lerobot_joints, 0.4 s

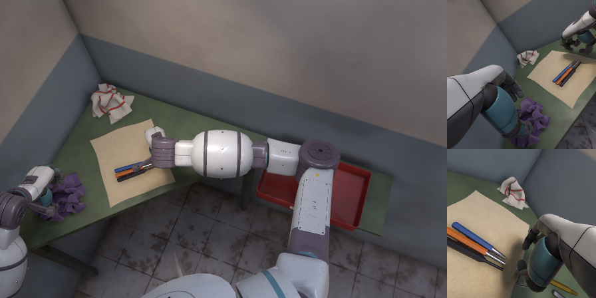R joints 87 41 -77 110 33 -79 70, 734 -93 42, 1 -2 -100, 100 -3 1, 13, tips 24 35 133, 26 82 135, 9 54 93. L joints 55 41 -15 125 48 -95 19, 653 240 185, 0 0 -100, -94 34 0, 60, tips 21 -18 153, 30 -98 155, 6 -99 154. Torso joints 454. Base. Camera 111 -87 1286, 40 -16 -90, -38 -92 0
{"right_j1.pos": 87.4, "right_j2.pos": 40.9, "right_j3.pos": -76.5, "right_j4.pos": 110.5, "right_j5.pos": 32.7, "right_j6.pos": -79.5, "right_j7.pos": 70.4, "right_grip.pos": 11, "right_thumb_x.pos": 24.0, "right_thumb_y.pos": 34.6, "right_thumb_z.pos": 133.3, "right_index_x.pos": 25.8, "right_index_y.pos": 81.7, "right_index_z.pos": 135.4, "right_middle_x.pos": 9.0, "right_middle_y.pos": 54.2, "right_middle_z.pos": 92.5, "left_j1.pos": 55.4, "left_j2.pos": 41.3, "left_j3.pos": -15.1, "left_j4.pos": 124.6, "left_j5.pos": 48.3, "left_j6.pos": -95.4, "left_j7.pos": 18.6, "left_grip.pos": 50, "left_thumb_x.pos": 21.5, "left_thumb_y.pos": -18.1, "left_thumb_z.pos": 153.2, "left_index_x.pos": 29.6, "left_index_y.pos": -98.0, "left_index_z.pos": 154.5, "left_middle_x.pos": 6.0, "left_middle_y.pos": -98.7, "left_middle_z.pos": 154.5, "t1.pos": 454.0, "forward.pos": 0.0, "left.pos": 0.0, "turn_left.pos": 0.0}

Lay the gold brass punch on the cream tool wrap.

{"right_j1.pos": 86.3, "right_j2.pos": 49.8, "right_j3.pos": -75.5, "right_j4.pos": 111.9, "right_j5.pos": 35.8, "right_j6.pos": -71.3, "right_j7.pos": 64.9, "right_grip.pos": 11, "right_thumb_x.pos": 24.2, "right_thumb_y.pos": 34.1, "right_thumb_z.pos": 133.4, "right_index_x.pos": 25.9, "right_index_y.pos": 81.1, "right_index_z.pos": 135.3, "right_middle_x.pos": 9.0, "right_middle_y.pos": 54.1, "right_middle_z.pos": 92.5, "left_j1.pos": 55.6, "left_j2.pos": 41.3, "left_j3.pos": -15.1, "left_j4.pos": 124.6, "left_j5.pos": 48.3, "left_j6.pos": -95.5, "left_j7.pos": 18.6, "left_grip.pos": 50, "left_thumb_x.pos": 21.3, "left_thumb_y.pos": -18.8, "left_thumb_z.pos": 153.2, "left_index_x.pos": 29.6, "left_index_y.pos": -98.0, "left_index_z.pos": 154.5, "left_middle_x.pos": 6.0, "left_middle_y.pos": -98.9, "left_middle_z.pos": 154.4, "t1.pos": 453.4, "forward.pos": -0.1, "left.pos": 0.1, "turn_left.pos": 0.0}
